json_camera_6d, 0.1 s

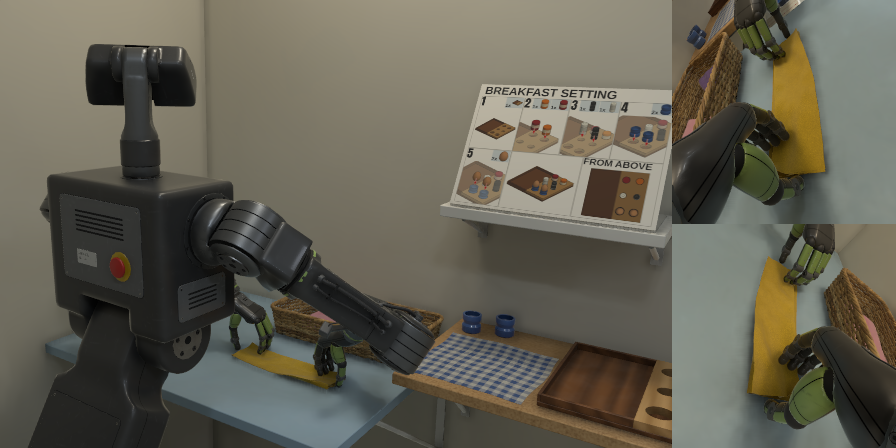R -13 353 1524, -5 97 26, -60 -23 76, 48, tips 15 15 124, 21 78 125, 4 78 125, -13 78 122, -28 81 109. L -220 312 1667, 0 97 23, -95 -7 30, 49, tips 15 -15 124, 21 -78 125, 4 -79 125, -12 -79 122, -27 -81 109. Base. Camera 707, 2 -97 -23
{"right": {"position": [-0.013, 0.353, 1.524], "rotation": [-0.797, 0.119, -0.592, -0.602, -0.233, 0.763], "gripper": 0.048, "thumb": [0.015, 0.015, 0.124], "index": [0.021, 0.078, 0.125], "middle": [0.004, 0.078, 0.125], "ring": [-0.013, 0.078, 0.122], "little": [-0.028, 0.081, 0.109]}, "left": {"position": [-0.220, 0.312, 1.667], "rotation": [-0.303, 0.219, -0.928, -0.953, -0.065, 0.296], "gripper": 0.049, "thumb": [0.015, -0.015, 0.124], "index": [0.021, -0.078, 0.125], "middle": [0.004, -0.079, 0.125], "ring": [-0.012, -0.079, 0.122], "little": [-0.027, -0.081, 0.109]}, "base": [0.000, 0.000, 0.000]}

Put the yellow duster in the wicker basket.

{"right": {"position": [-0.013, 0.356, 1.524], "rotation": [-0.795, 0.119, -0.594, -0.604, -0.230, 0.763], "gripper": 0.048, "thumb": [0.015, 0.015, 0.124], "index": [0.021, 0.079, 0.125], "middle": [0.004, 0.078, 0.125], "ring": [-0.013, 0.079, 0.122], "little": [-0.028, 0.081, 0.109]}, "left": {"position": [-0.221, 0.315, 1.669], "rotation": [-0.303, 0.219, -0.928, -0.953, -0.066, 0.295], "gripper": 0.049, "thumb": [0.015, -0.015, 0.125], "index": [0.021, -0.078, 0.125], "middle": [0.004, -0.079, 0.125], "ring": [-0.013, -0.078, 0.122], "little": [-0.027, -0.081, 0.109]}, "base": [0.000, 0.000, 0.000]}
